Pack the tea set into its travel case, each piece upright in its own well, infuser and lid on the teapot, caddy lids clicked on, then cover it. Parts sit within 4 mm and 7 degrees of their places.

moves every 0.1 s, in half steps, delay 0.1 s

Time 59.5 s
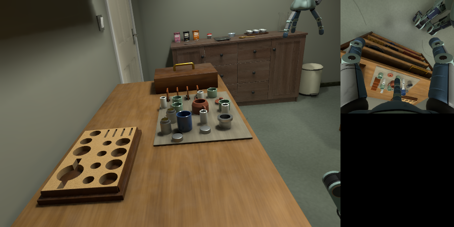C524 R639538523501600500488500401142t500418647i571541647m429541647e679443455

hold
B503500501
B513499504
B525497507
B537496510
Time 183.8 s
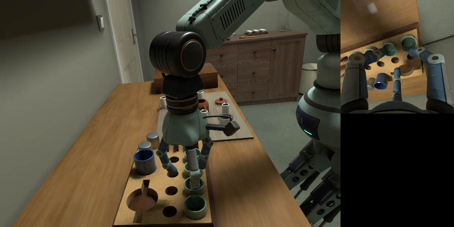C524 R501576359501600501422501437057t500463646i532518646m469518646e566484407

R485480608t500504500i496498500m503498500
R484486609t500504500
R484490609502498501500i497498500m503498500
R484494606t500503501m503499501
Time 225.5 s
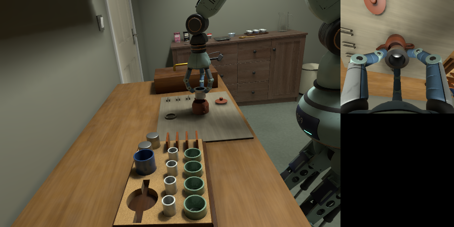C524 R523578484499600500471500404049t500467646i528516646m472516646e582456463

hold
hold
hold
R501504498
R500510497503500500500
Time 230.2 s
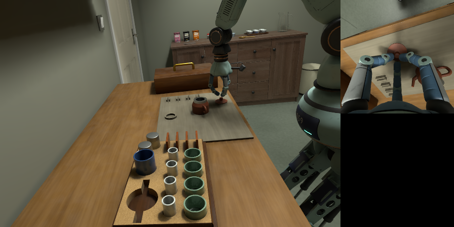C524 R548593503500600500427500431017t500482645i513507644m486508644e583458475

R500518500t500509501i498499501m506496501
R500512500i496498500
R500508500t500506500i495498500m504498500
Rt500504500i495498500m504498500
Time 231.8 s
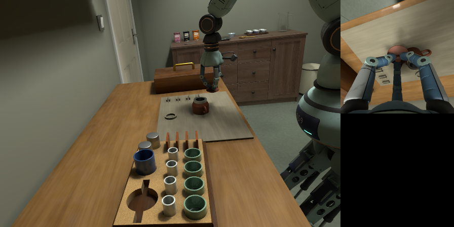C524 R533577493500600501427501431011t500488647i514507646m489506647e587453465

R441494456t500507497i491496496m509495495
R458506470499502502500t500506497i493496496m507496496
R474514481
R486516488
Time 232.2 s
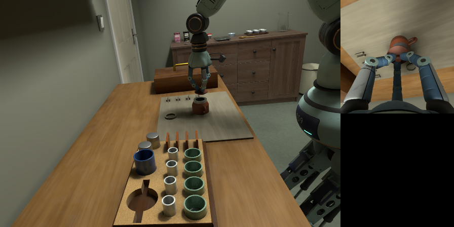C524 R523577485500600500427500432011t500488647i514508646m489506647e582456463

Rm507495496
hold
hold
R500508503
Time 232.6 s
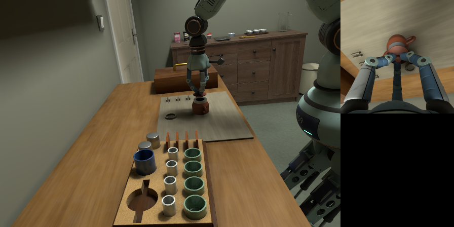C524 R523578485500600500427500432011t500488647i514508646m489506646e581456463

R500518503
R500520503
R502518501
R500514500
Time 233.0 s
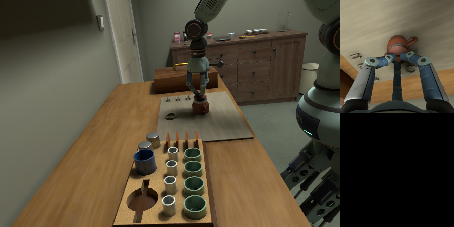C524 R523582485500600500427500432011t500488647i514508646m489506646e579458464

R500512500
hold
hold
hold
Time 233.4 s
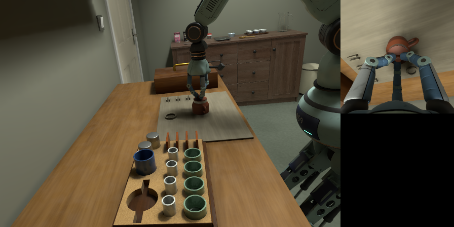C524 R523584485500600500427500432011t500488647i514508646m489506646e578459464

Rt500503499i496498498m504498498
Rt500501500i499500500m501500500
Rt500498500i502501500m498501500
Rt500496500i504502500m496502500
hold
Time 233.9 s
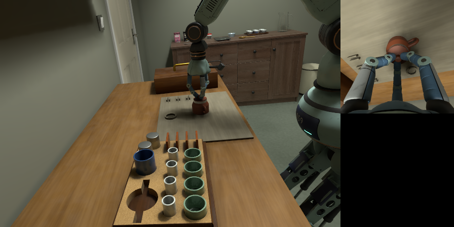C524 R523584485499600500427500432014t500487647i515509647m488507647e578458464

Rt500496500i502501500
Ri498499500
Ri498499500
R500498500500498500500t500495500i502502500m495503500
R500494500498496499500
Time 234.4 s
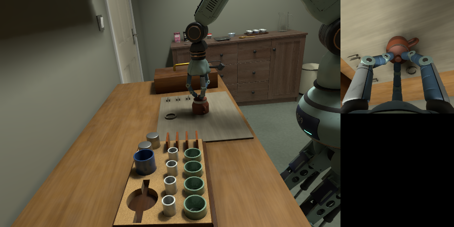C524 R523584485500600500427500432020t500482647i516509646m485509647e579458464

R500492500497494500500t500494500i505503500m494503500
R500492500499492502500i504502500
R501492498499490502500t500495500i505503500m496503500
R501492498497488503500m497502500
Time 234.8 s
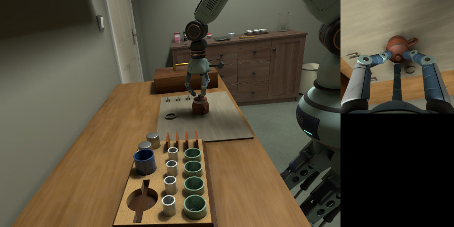C524 R523582485499600499431499428033t500476647i521512646m479512647e580458464

R502492501496486502500t500495500i505502500m495503500
R502492501496486502500
R500494500497486503500t500495500i504502500m495503500
R500494500497486503500i503502500
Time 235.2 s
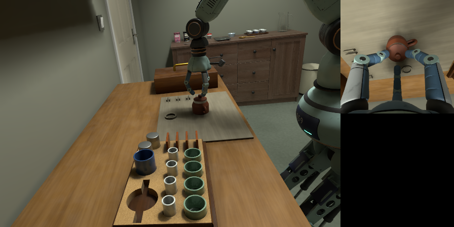C524 R523580485498600496438495421043t500470647i526514646m474515647e581457465

R500494500497484503500t500495500i504503500m496502500
R499494502497484503500
R500494500496486505500t500495500i505503500m496502500
R500494500496486505500
